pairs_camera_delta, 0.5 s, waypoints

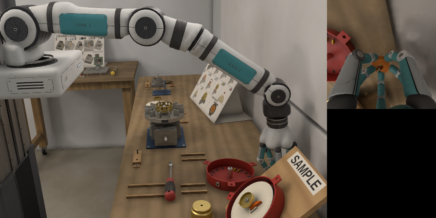R 359 185 1051, 16 93 34, 32 28 -91, 38, tips 0 -27 145, 24 -9 145, 16 23 146, -16 20 145, -22 -7 143. Base. Camera 1446, -4 -94 -34

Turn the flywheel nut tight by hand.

position x=-1 y=-4 z=+7 rotation rx=-0.1 ry=-0.7 rz=-0.2 grip=-15 thumb thumb_x=+0 thumb_y=+7 thumb_z=-3 index index_x=-5 index_y=+4 index_z=-3 middle middle_x=-7 middle_y=-10 middle_z=-5 ring ring_x=+7 ring_y=-5 ring_z=-3 little little_x=+4 little_y=+1 little_z=-2 | base forward=+0 left=+0 turn_left=+0.0
